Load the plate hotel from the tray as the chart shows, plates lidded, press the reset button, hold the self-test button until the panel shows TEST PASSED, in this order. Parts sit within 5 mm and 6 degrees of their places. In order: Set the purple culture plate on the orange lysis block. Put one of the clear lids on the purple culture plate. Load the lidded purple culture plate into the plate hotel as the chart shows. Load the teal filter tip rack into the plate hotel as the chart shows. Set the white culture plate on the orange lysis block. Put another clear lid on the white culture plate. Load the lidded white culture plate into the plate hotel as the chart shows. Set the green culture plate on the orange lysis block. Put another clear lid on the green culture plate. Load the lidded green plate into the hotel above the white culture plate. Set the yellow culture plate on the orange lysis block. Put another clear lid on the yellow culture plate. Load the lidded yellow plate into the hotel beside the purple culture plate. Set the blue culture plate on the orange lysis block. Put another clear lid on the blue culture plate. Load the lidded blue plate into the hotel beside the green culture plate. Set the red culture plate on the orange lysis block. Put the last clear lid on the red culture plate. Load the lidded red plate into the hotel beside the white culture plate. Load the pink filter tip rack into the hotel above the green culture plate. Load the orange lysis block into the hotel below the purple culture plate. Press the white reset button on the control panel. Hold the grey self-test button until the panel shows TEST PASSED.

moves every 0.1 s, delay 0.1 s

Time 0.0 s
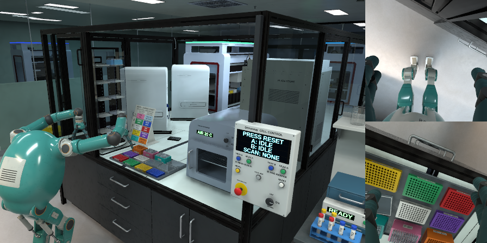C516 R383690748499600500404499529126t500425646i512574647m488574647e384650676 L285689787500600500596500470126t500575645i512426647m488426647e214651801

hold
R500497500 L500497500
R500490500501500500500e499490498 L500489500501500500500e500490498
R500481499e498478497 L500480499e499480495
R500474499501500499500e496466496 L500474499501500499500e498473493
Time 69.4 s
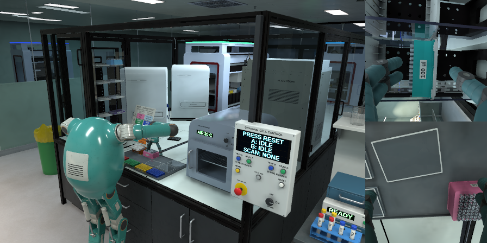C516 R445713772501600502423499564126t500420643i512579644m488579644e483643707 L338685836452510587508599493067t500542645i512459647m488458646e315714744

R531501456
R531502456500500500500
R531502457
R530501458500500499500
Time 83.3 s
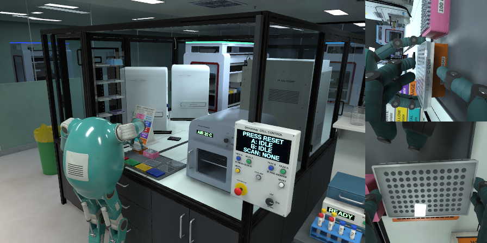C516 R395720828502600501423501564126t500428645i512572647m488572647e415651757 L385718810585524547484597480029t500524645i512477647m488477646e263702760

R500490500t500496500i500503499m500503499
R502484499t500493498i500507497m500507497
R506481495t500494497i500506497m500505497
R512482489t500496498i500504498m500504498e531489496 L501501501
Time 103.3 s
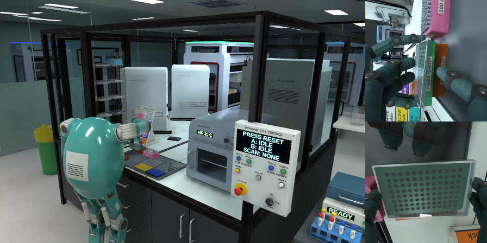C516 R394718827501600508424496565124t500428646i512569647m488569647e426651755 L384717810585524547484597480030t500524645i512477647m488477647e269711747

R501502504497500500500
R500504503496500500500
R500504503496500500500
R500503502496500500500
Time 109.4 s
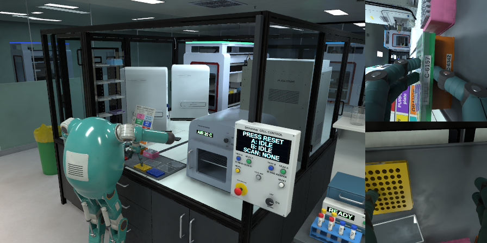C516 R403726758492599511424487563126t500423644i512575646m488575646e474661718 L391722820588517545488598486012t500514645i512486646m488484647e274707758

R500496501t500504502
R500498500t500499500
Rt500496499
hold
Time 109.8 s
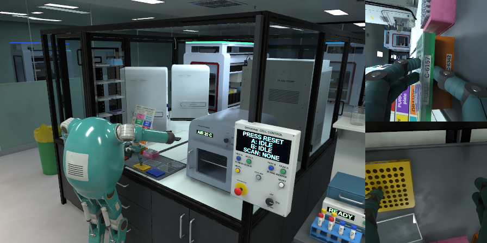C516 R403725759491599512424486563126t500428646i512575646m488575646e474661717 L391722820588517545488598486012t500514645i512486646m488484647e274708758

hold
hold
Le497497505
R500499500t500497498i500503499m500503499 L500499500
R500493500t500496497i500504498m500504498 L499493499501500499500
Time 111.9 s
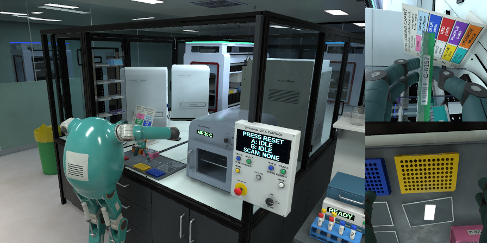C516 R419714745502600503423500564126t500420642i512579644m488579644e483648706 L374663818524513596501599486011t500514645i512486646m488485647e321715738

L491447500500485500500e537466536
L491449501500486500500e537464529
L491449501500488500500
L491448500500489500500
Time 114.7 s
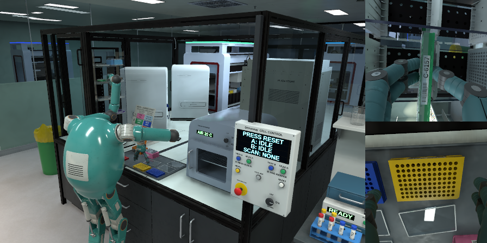C516 R418722745502600503423500564126t500426645i512574646m488574646e482654707 L338570837452512587510599492011t500514645i512486646m488485647e353636780

R500518500 L485509513
R500512500t500498499i500502499 L492506506501500500500
R500508499 L497505503
L499502501
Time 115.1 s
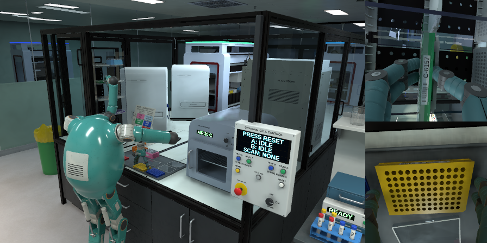C516 R418731745502600503423500564126t500424645i512575646m488575646e481658707 L331573843452511587510599493011t500514645i512486646m488485647e349640783

hold
hold
R501500501t500507501i500495501m500494501
Rm500494501
R501499501i500494500m500495500 L500499500
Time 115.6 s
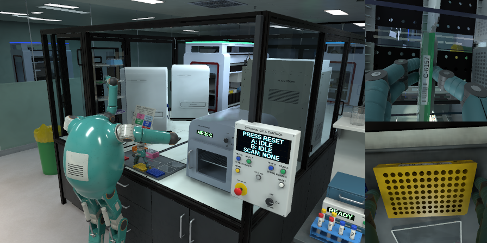C516 R418731745502600503423499564126t500425645i512574646m488574647e481659707 L331574844452511587510599493011t500514645i512486646m488485647e349641783

R501499501t500504500i500496500m500497500
Rt500500501i500501500m500501500
R500498500t500508503i500495502m500495502
R499491500t500516505i500488504m500488504
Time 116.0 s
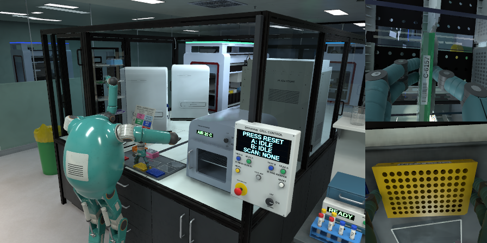C516 R418731746502600503423499564124t500429645i512570646m488570647e481658707 L331574844452511587510599493011t500514645i512486646m488485647e349640783

R499483500t500522504i500482504m500482504
R499473500
R498465503
R493469515
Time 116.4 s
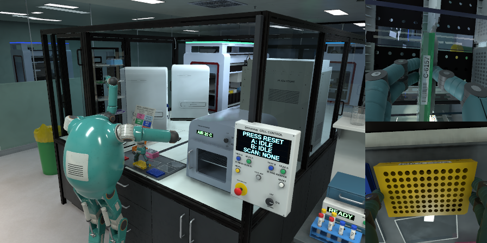C516 R418724746502600503423499564120t500431647i512569647m488569648e482654707 L331574844452511587510599493011t500514645i512486646m488485647e349641783

R487479529
R484490540 L500501501
R482496546
R481499547
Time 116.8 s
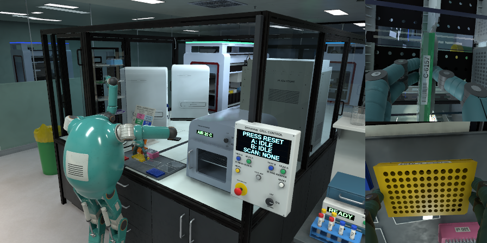C516 R413714757502600503423500564120t500431647i512569647m488568648e477651718 L331574844452511587510599493011t500514645i512486646m488485647e349641783

R481500548
R482500548
R482499547
R482499547501501500500 Lt500485494m500518492
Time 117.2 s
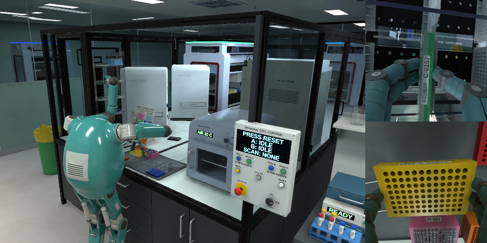C516 R405714778502600502423500564120t500431647i512569647m488568648e465652733 L331574844452511587510599493011t500514645i512486646m488485647e349641783

R482500548
R482500548
R482499547
R482499545
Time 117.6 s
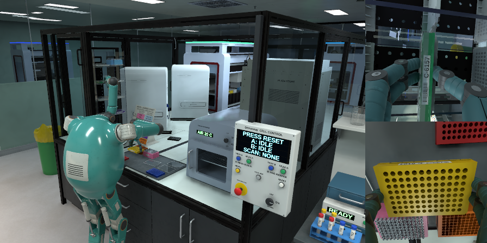C516 R397714799502600502424500565120t500431647i512569647m488568648e449652746 L331574844452511587510599493011t500514645i512486646m488485647e349641783

R484500540
R488500531
R493500520
R497500510
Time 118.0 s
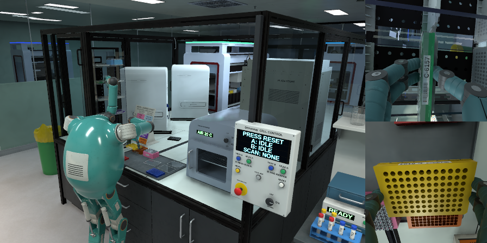C516 R390714817502600502424500564120t500431647i512569647m488568648e431651754 L331574844452511587510599493011t500514645i512486646m488485647e349641783

hold
hold
hold
R506503506 L500501500t500488495i500512495m500513495
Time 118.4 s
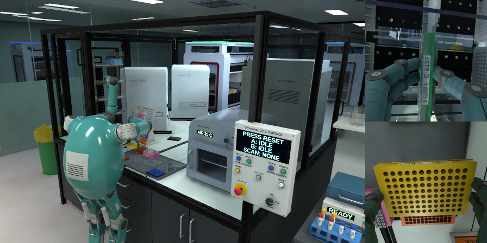C516 R389714819502600503423500564120t500431647i512569647m488568648e428650755 L331574844452511587510599493011t500514645i512486646m488485647e349641783

R512506513 Lt500496499i500504499m500504499
R515510518 L500501500t500501500i500499500m500499500
R516511519 L500501500t500502500i500498500m500498500
R511512512 L501502500t500503500i500497500m500497500
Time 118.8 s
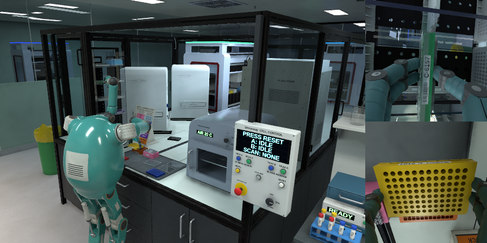C516 R394717825502600503424500564120t500431647i512569647m488568648e423651756 L331574844452511587510599493014t500516646i512484647m488483647e349641783

R504512505 L503501497t500504500i500496500m500497500
R501508501 L513500487499500499500t500507500i500492500m500493499
L521500478498500499500t500506500m500494499
L518507483i500496500m500496499
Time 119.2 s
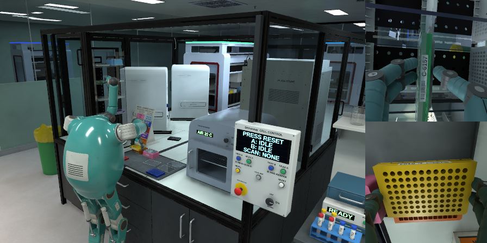C516 R396721827502600503424500564120t500431646i512568647m488568648e420652756 L333574841452512587510599492023t500520645i512480647m488480647e350641782

L508513493t500502500i500499500m500499500
L498511502
R500501501 L494505505m500501500
L493501506
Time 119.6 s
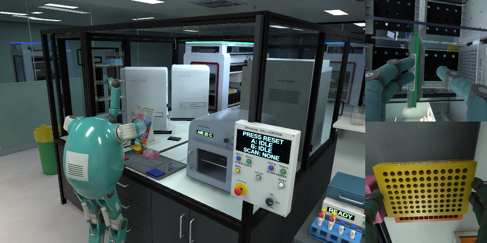C516 R396721827502600503424500564120t500431646i512568647m488568648e421652756 L338578837452513587510599491031t500524645i512476647m488476647e353644779

L493501506
L492501507
L492500507
L492500507
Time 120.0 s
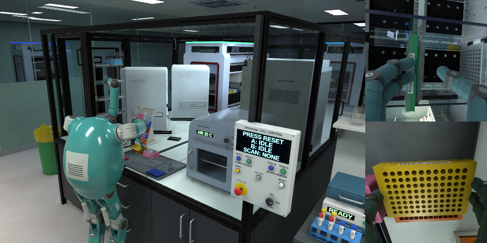C516 R396721827502600503424500564120t500431646i512568647m488568648e420652756 L334579840452513587510599491030t500524645i512476647m488476647e351645781

L493500507
L494501505
L496502504
L498502502
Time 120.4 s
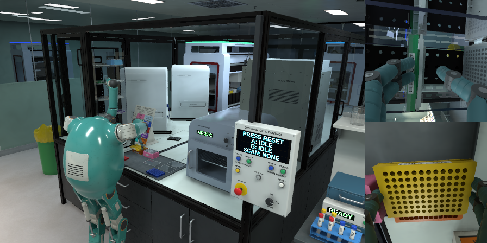C516 R396721827502600503424500564120t500431646i512568647m488568648e420652756 L331579842452513587510599491030t500524645i512476647m488477647e350645782

L501501500
L506500495
L511499491
L512494489
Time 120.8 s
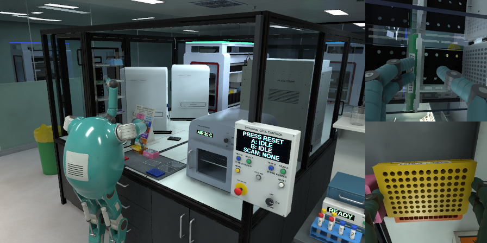C516 R396721827502600503424500564120t500431646i512568647m488568648e420652756 L333580841452513587510599491030t500524645i512476647m488477647e351645781

L511489490
L510487490
L510489491
L506493494
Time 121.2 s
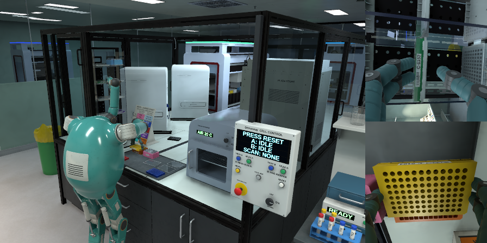C516 R396721827502600503424500564120t500431646i512568647m488568648e420652756 L337576837452513587510599491030t500524645i512476647m488477647e353642780

hold
hold
L500501501
hold
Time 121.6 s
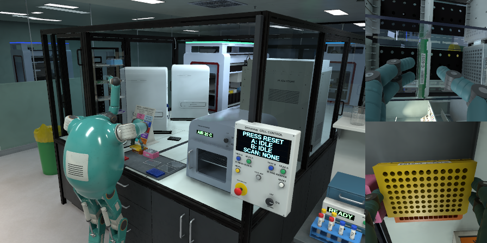C516 R396721827502600503424500564120t500431646i512568647m488568648e420652756 L338574836452513587510599491030t500524645i512476647m488477647e354640779

Ri500485504m500483504
Rt500510502i500493502m500492502
Rt500499500i500499500m500500501
R500500500t500499500i500501500m500502500
R500498500t500498500i500503500m500503500
R500494500t500497501i500504500m500503499
R500487500t500492497i500508497m500508496
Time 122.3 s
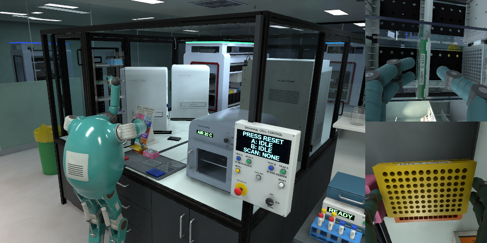C516 R396721827502600503424500564125t500428646i512571647m488571648e421652756 L338574836452513587510599491030t500524645i512476647m488477647e354640779

R503482498m500506497e509488500
R508480493t500495497m500506497
R517485485499500501500
R527495477
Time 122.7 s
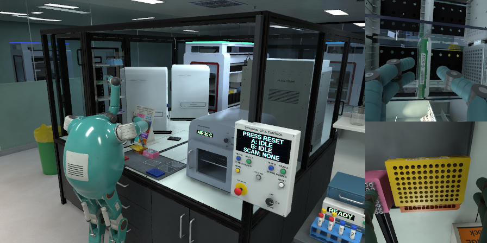C516 R398713826502600503423500564126t500421643i512578644m488577645e426648756 L338574836452513587511599491030t500524645i512476647m488477647e353640779

R535500471498500501500
R538501466498499501500
R536502463e549501471
R531503459499498501500
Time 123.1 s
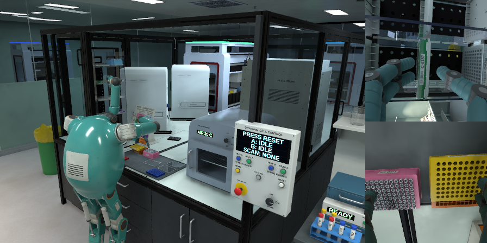C516 R412712814501600502423500564126t500420643i512579644m488579644e447649747 L338574836452513587510599491030t500524645i512476647m488477647e354640779

R527502456499497500500
R523502454500496500500
R521502453500496499500
R521503453500495499500
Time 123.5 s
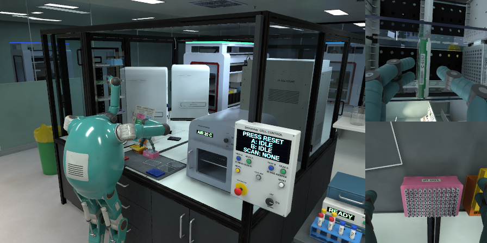C516 R424713795501600502421499561126t500420643i512579644m488579644e467650732 L338574836452513587510599491030t500524645i512476647m488477647e353640779

R520503454500495500500
R518502456500496500500
R515501464500497499500
R511501475500498499500
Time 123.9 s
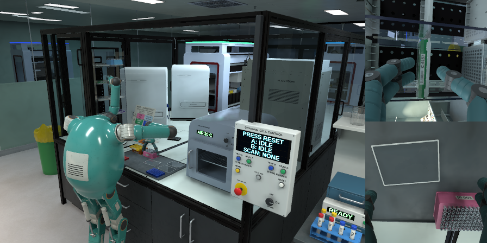C516 R433714774501600503417499555126t500420643i512579644m488579644e479648714 L338574836452513587510599491030t500524645i512476647m488477647e353640779

R506501487499498500500
R503501495
hold
hold
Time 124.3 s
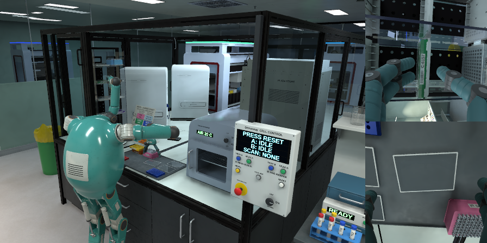C516 R437714767502600503415500553126t500420643i512579644m488579644e483647707 L338574836452513587510599491030t500524645i512476647m488477647e353640779

hold
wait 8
R499501500t500502501i500498501m500498501
R499506500e500499501
R500513500499500501500
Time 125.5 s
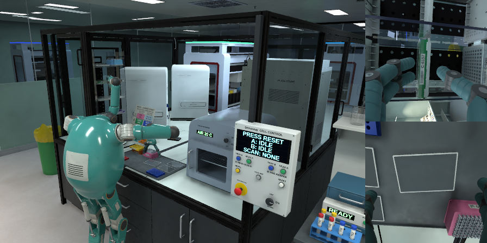C516 R436715767502600503415500553126t500421643i512578644m488578644e483647708 L338574836452513587510599491030t500524645i512476647m488477647e353640779

R500522500498501502500m500499501
R499530500497501502500
R499528500498500501500
R499524500
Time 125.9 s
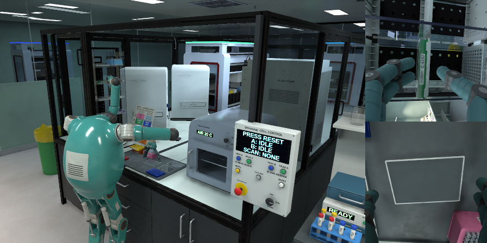C516 R436726767499600499415500553126t500422644i512577645m488577645e481653709 L338574836452513587510599491030t500524645i512476647m488477647e354640779

R500518500500500500500
R499514499
R500507500
R500502500
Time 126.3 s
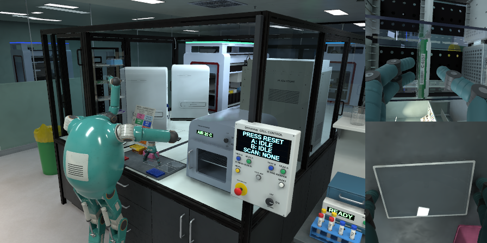C516 R436732767499600499415500553126t500422644i512577645m488577645e480656709 L338574836452513587510599491030t500524645i512476647m488477647e354640779

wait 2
R500501500t500506502i500496502m500494502 L504500497500502500500
R501501501 L508500492500506500500
Ri500496501m500495501 L512501488500510500500
R501501501i500496501m500494501 L514505487500512500500
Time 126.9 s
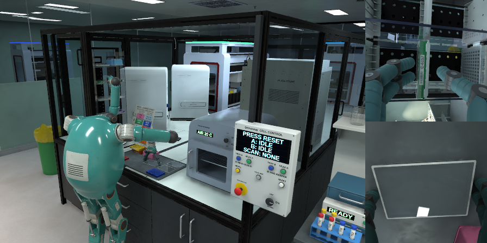C516 R436733767499600499415500553126t500425645i512575646m488574646e480656709 L340574834456513589510599491030t500524645i512476647m488477647e355640778

R501501501t500506500i500494500m500494500 L512517490499512500500
R501499500i500494500 L509531493499511500500
R500493500t500501500i500494500m500499500 L507543497500511500500
R500484500t500505503i500496502m500495502 L506550498500512500500
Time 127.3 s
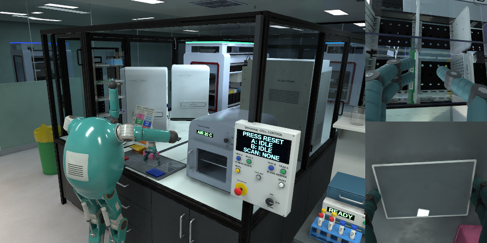C516 R436732767499600499415500553126t500427644i512570646m488570646e480656709 L346582830473514595508599488030t500524645i512476647m488477647e358648774

R500472499t500514505i500491504m500489504 L504552498500512499500e487552490
R498463500t500524506i500485505m500483504 L504553498500512500500e479553493
R496466506t500524505i500483504m500481504 L505553500500512500500e474553492
R493474515499501500500i500483504 L508554502499512500500e471551489
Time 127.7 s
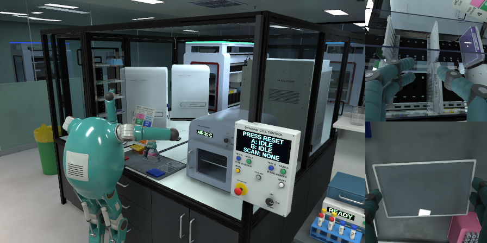C516 R436721767499600500416500554124t500428646i512570647m488569647e482650709 L348604829491513599506599488030t500524645i512476647m488477647e353672768

R488485528500503500500 L510553505499512500500e470549483
R484494538500504500500 L511552507500512500500e463546484
R482498544500504500500 L511553507500512500500e461544481
R480498546501504500500 L510553507500512500500e464540474
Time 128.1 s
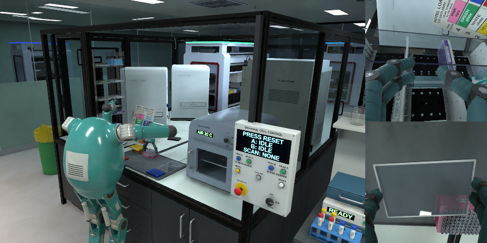C516 R430713781499600499418500557123t500429646i512569647m488569647e473649724 L354631831511513599503599487030t500524645i512476647m488477647e334699760

R480498546501504500500 L509552505500512500500e465536469
R480498546501504499500 L506553502500512500500e463532467
R477499545502504499500 L504554498499512500500e459529466
R473499542503503500500 L504553495499513500500
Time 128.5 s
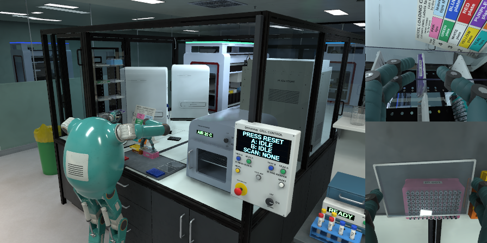C516 R422713799500600499421500562123t500429646i512569647m488569647e462650736 L357652833526513596501599486030t500524645i512476647m488477647e322711749

R469500538504502500500 L506551490499514500500
R465503535504501499500 L508551486499515501500
R464502531504500499500 L512548482498516501500
R465502527505500500500 L516547481497517501500
